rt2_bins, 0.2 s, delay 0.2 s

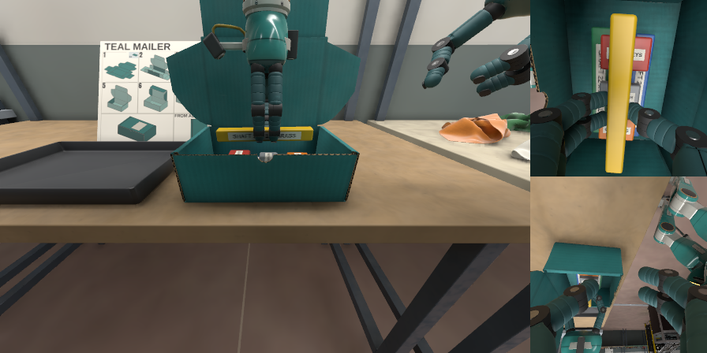R 443 -244 970, -13 56 -82, -98 -22 0, 40, tips 0 -29 146, 12 28 146, -12 28 147. L 489 -3 891, 0 0 -100, 100 0 0, 14, tips 0 15 144, 12 -16 145, -12 -16 145. Base. Head 0 28. Camera 190 0 963, 88 0 -47, 0 -100 0

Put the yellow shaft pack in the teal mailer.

0 128 128 128 128 128 128 173 128 128 128 128 128 128 128 128 128 127 128 121 128 128 128 255 128 128 128 128 128 128 128 128 128 128 128 128 128 128
